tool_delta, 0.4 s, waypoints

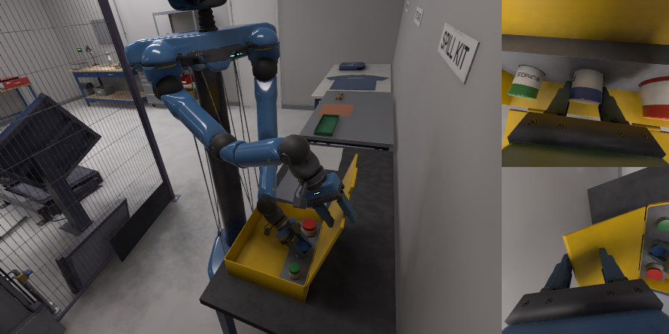R 185 483 472, 50 84 -23, -76 55 35, 51. L 126 793 626, 58 71 -40, 57 0 82, 50. Base. Camera 1702, -5 54 84, 99 10 0

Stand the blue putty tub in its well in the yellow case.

R500500500 L501500500500500500514 B500500500
